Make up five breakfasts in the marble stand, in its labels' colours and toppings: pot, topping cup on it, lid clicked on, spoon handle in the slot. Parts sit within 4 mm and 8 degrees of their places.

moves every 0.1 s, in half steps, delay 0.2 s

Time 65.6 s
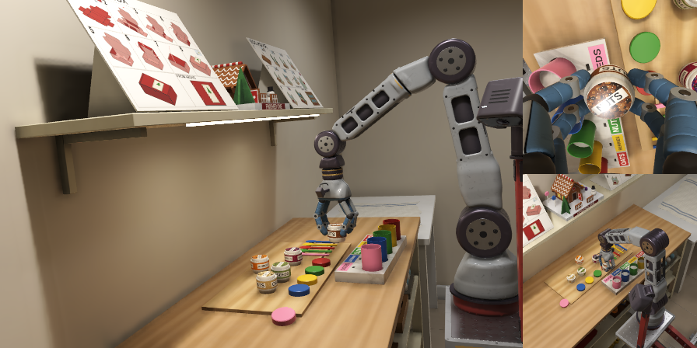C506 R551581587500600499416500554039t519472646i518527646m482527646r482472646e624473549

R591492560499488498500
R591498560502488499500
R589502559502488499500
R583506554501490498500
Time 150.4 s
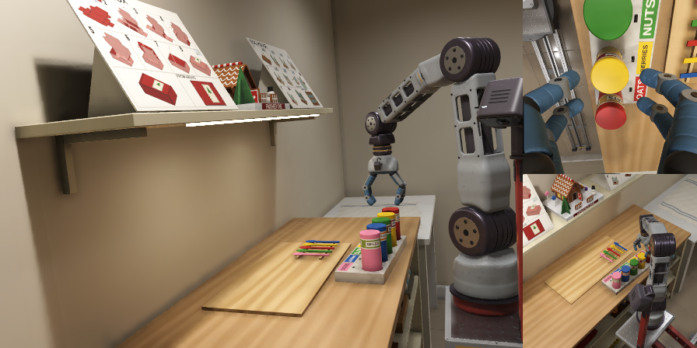C506 R591572629501600501411501546063t518461646i518540646m482540646r482460646e631473549

R447512539505544484500t500511500i500489500m500489500r500511500
R440518543507550483500t500511500i500488500m500488500r500512500
R438522544509552481500t500511500i500489500m500488500r500512500
R435532547511554480500t500511500i500489500m500488500r500511500
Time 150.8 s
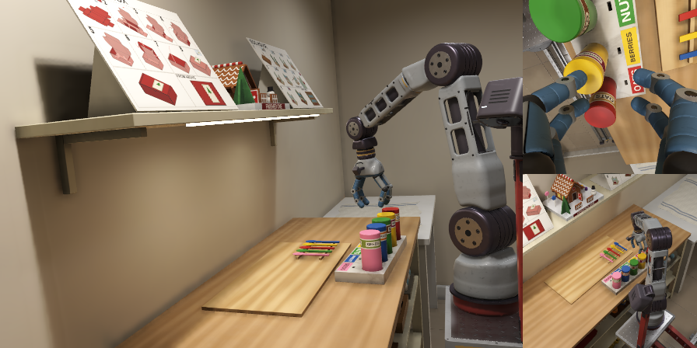C506 R581574636512599503428507569042t518471646i518530646m482530646r482470646e622475561

R433540548510558478500t500503499i500495499m500495499r500504499
R433544548510560478500t500513496i500481494m500481494r500518494
R432546550510560478500t500501500i500499500m500499500r500501500
R432546550510560478500i500501501r500500501
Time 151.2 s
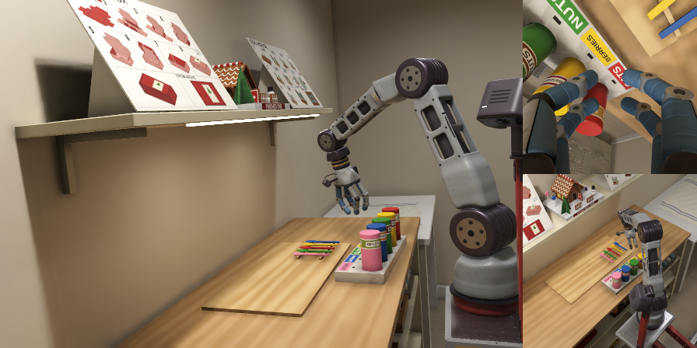C506 R568581645529596501463510592021t518481645i518519645m482518645r482481645e605483579

R430548551510560478500t500507498i500489497m500489497r500511497
R428550553510560478500t500499501i500502501m500502501r500498501
R430552553508558479500t500504499i500494498m500493498r500506498
R444548542507546483500t500495502i500507503m500508503r500493503
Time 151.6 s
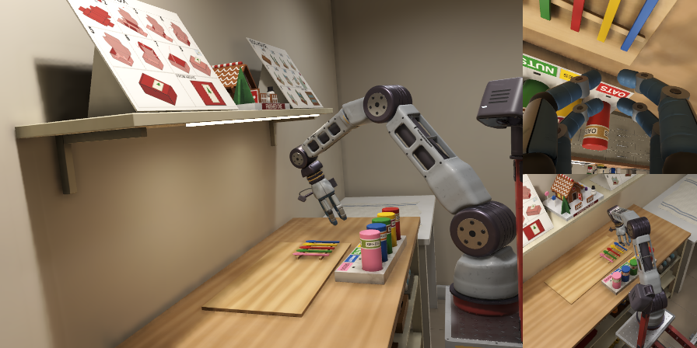C506 R553591656542590491508506600007t518488644i518511644m482510644r482489644e586500596

R461538531507532489500t500497501
R480520517505518494500
hold
R500500500
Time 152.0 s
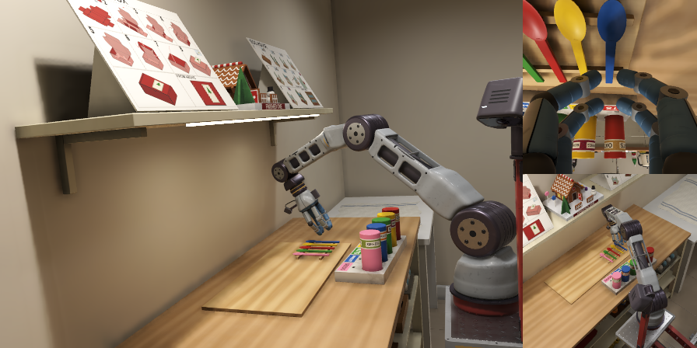C506 R544599662547586483533500594017t518483646i518517646m482517646r482483646e576516607

R500500500
R500502500
R500516500501502502500
R498532501501504504500
R498538501
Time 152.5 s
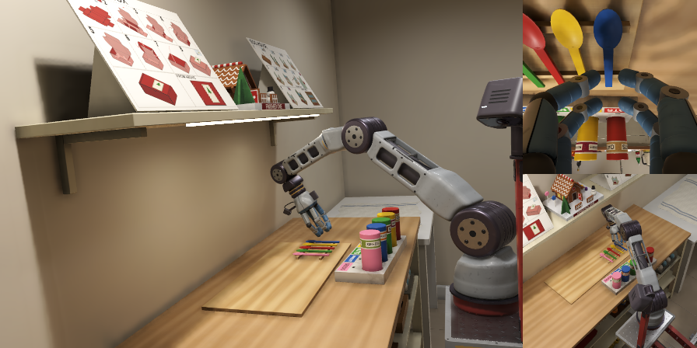C506 R544600662547587483534500594018t518483646i518517646m482518647r482483646e576516607

R500534500
R500522500
hold
hold
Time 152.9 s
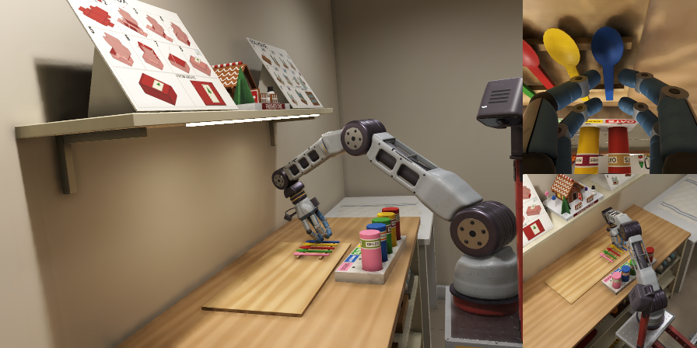C506 R544607662546587483535500594018t518483646i518517646m482518647r482483646e575518608

Rt500501500i500499500m500498500r500501500
Rt500504500i500495500m500495500r500505500
hold
Rt500504500i500495500m500495500r500505500
Rt500504500i500495500m500495500r500505500
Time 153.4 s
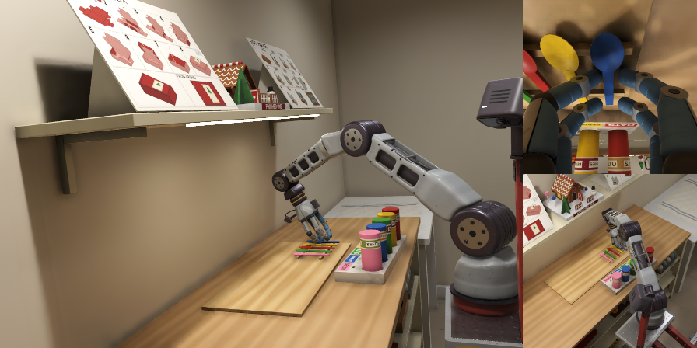C506 R544607663546587483535500594014t518485646i518515647m482515647r482485647e575518608

Rt500502500i500498500m500495500r500505500
Rt500499500i500500499m500495500r500505500
Ri500500499m500495500r500505500
Rt500501500i500498500m500497500r500503500
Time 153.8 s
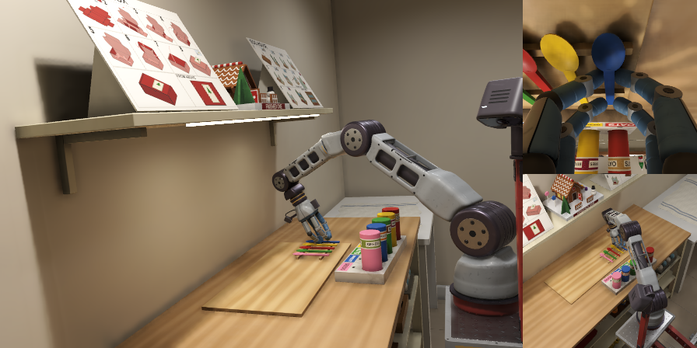C506 R544607663546587483535500594009t518487647i518513647m482510647r482490647e575518608

Rt500506498i500492497m500495497r500505497
Rt500510496i500487495m500490494r500510494
Rt500511496i500484493m500486493r500513493
R500498500t500510496
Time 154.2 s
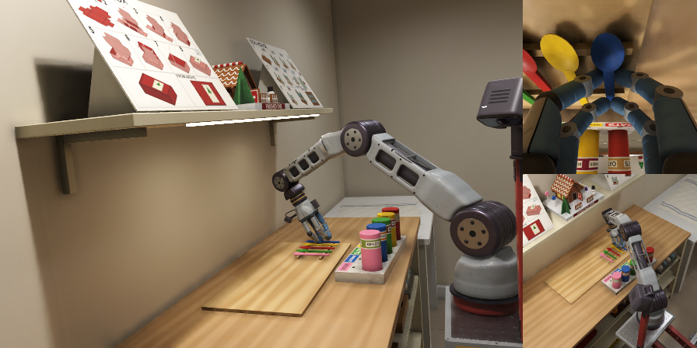C506 R544607663546587483535500594008t518487647i518512647m482507646r482494646e575518608

R503480495497496503500
R504464486492488509500m500488494
R508458472481474512500
R511466459467462516500
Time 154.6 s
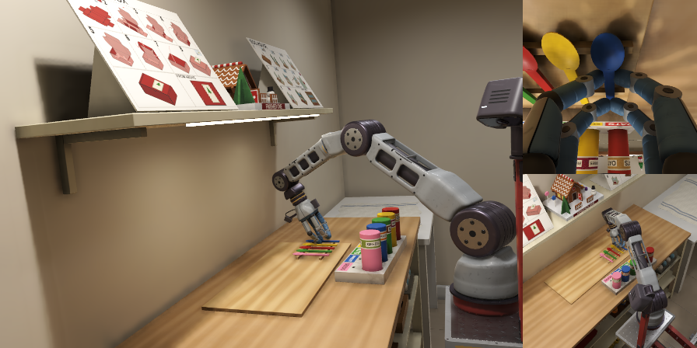C506 R544605662545588482533502594007t518488646i518511646m482505646r482494645e577515607

R514474450458454519500
R515482447455450522500
R513488448455448522500
R513490448455448522500
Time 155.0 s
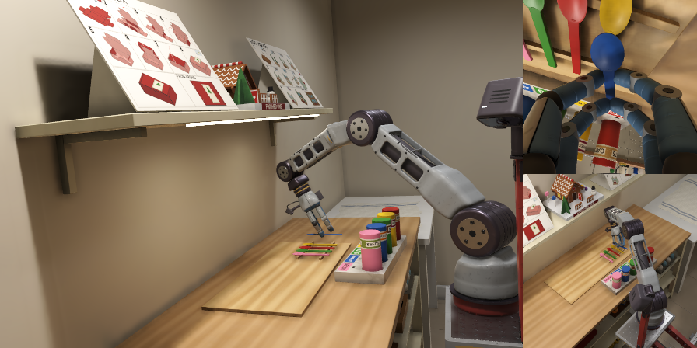C506 R547598651540587471498532595007t518488646i518511646m482505646r482494645e581509603

R513490446455448522500
R515490445453446523500
R513490448453446523500
R513490448454448520500
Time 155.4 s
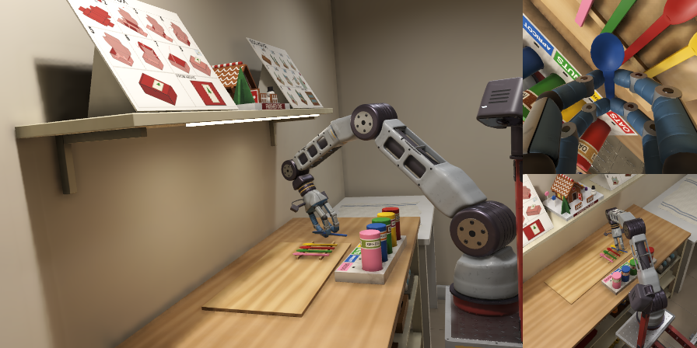C506 R550596641539583460463554575007t518488646i518511646m482505646r482494645e583505601

R511492448454448520500
R511492448454446520500
R512492450454446520500
R513490448456446520500
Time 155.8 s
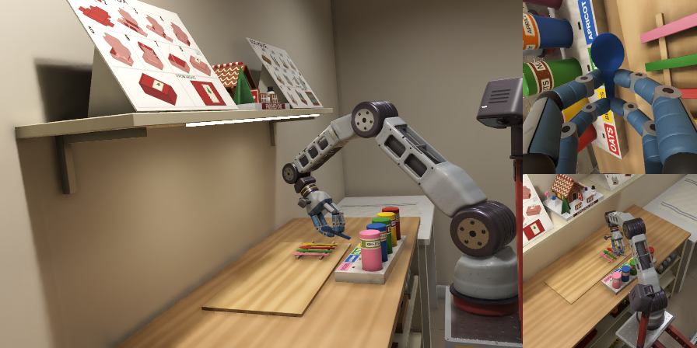C506 R553593628546573449429565527007t518488646i518511646m482505646r482494645e582504599

R511492448456446520500
R511490448456444520500
R510492449456444520500
R510490451456446520500
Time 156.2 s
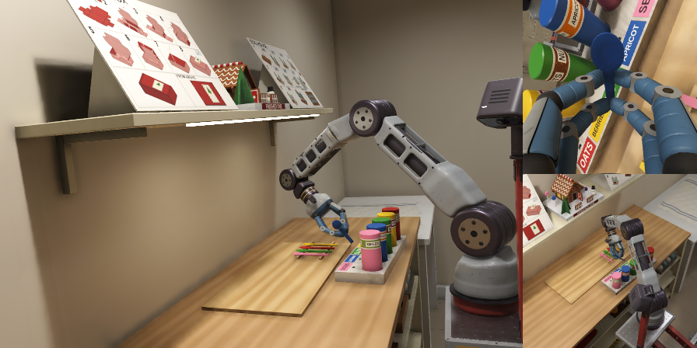C506 R556591618556564448419557483007t518488646i518511646m482505646r482494645e579503595

R510494451456446520500
R512494450456446520500
R512494450455446518500
R510498451457448515500
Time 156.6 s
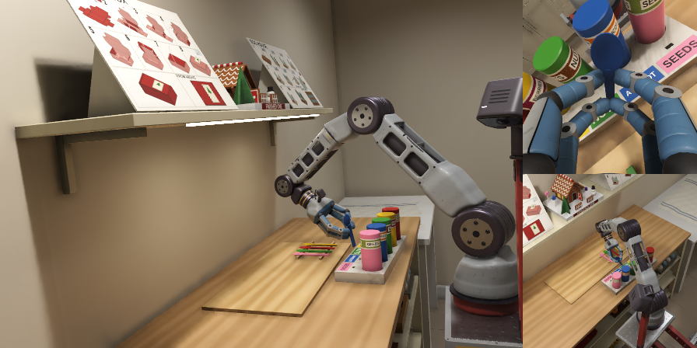C506 R558590608568557454430532437007t518488646i518511646m482505646r482494645e577500588

R507502460464458511500
R506506471471470507500
R504504484484484503500
R500502494494494500500
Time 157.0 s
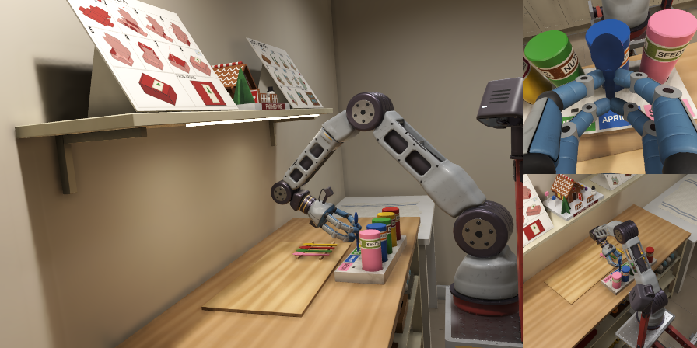C506 R561589599577552463454504411007t518488646i518511646m482505646r482494645e575499582

hold
hold
Rt500510496m500503500r500497500
hold
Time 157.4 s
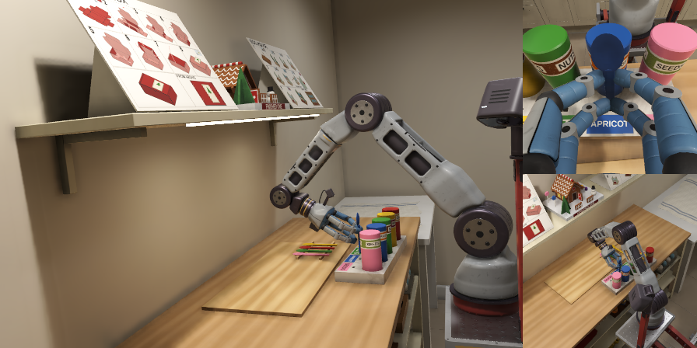C506 R561590598579550464459499409007t518488646i518511646m482505646r482494645e574499581

hold
Rm500503500r500497500
hold
Rm500503500r500497500
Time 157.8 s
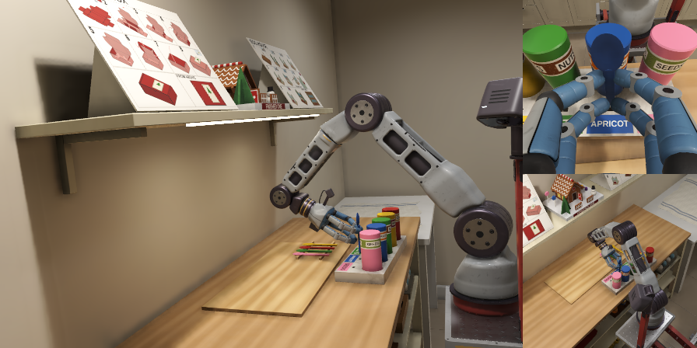C506 R561590598579550464458499409007t518488646i518511646m482510646r482490645e574499581

Rm500503500r500497500
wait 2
R499514502502500499500
R497526503504500499500
R499526502
R500516500
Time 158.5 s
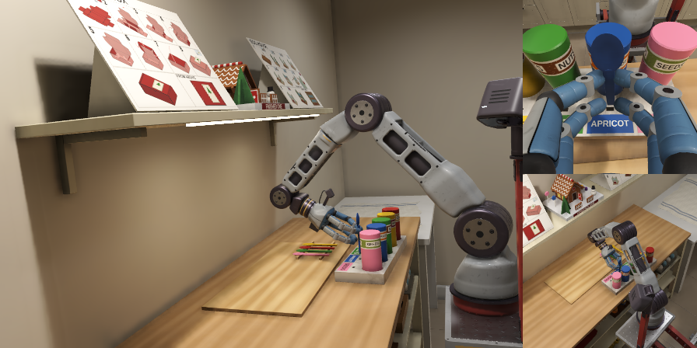C506 R561592598579550464458500409007t518488646i518511646m482512646r482488645e573500582

R500514500
R500514500
R500510500
hold
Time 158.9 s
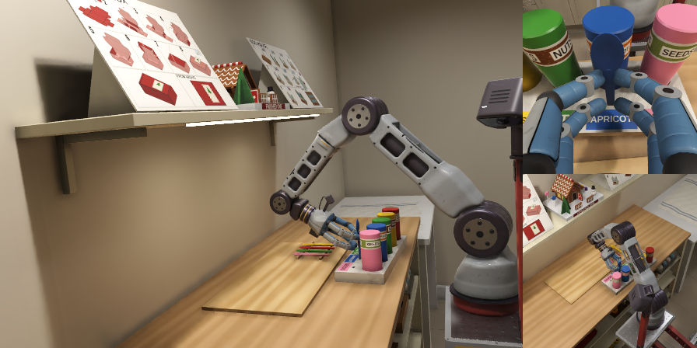C506 R561595598579550465458501409007t518488646i518511646m482512646r482487645e572502583

hold
hold
R500510500
R500518500
R500520500
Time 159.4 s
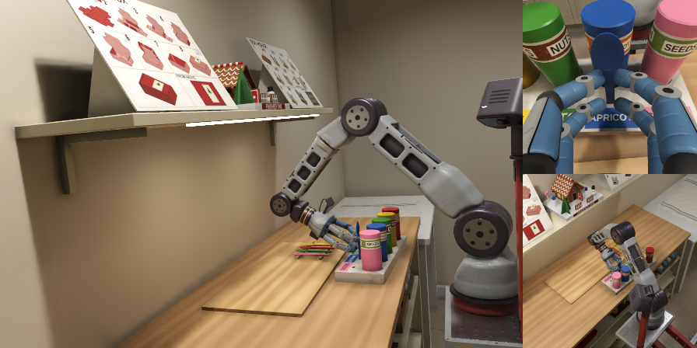C506 R561596598579550465458501409007t518488646i518511646m482512646r482487645e571502583

R500516500
R500510500
hold
hold
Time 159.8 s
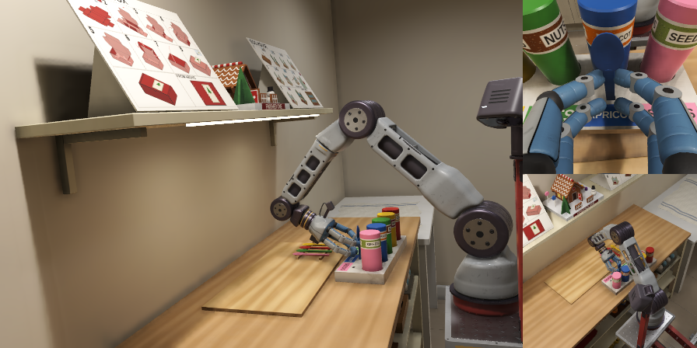C506 R561600598579550465458501409007t518488646i518511646m482512646r482487645e570504584

R500500500t500505498i500492497m500502500r500498500
Rt499500500i500499500m500499500r500499500
Rt500499500i500501500m500501500
hold
Rt500499500i500501500m500502500r500499500
Ri500501500m500502500r500498500
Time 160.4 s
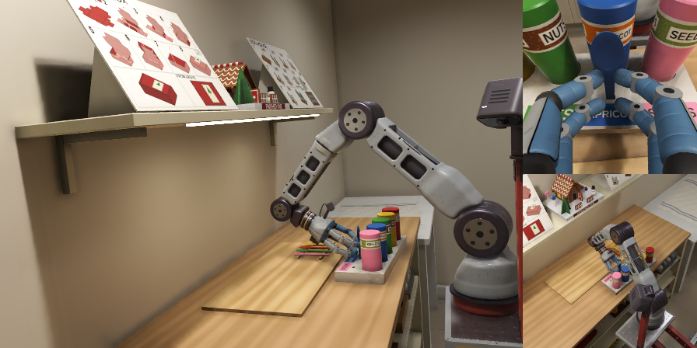C506 R561600598579550465458501409010t518487647i518513647m482513646r482486645e570504584

R498500501t500497500i500503500m500503500r500497500
Rm500502500r500498500
Ri500503499
Rt500498500i500502500m500501501r500499501
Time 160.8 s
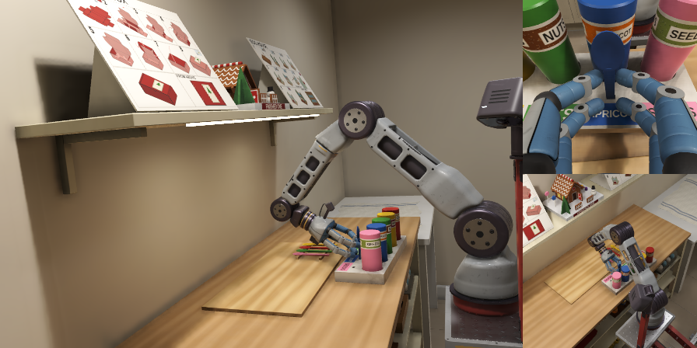C506 R560600598579550465458501409015t518484647i518515647m482516646r482484645e570504584

Ri500502500m500502501
Rr500499501
hold
Rr500499500
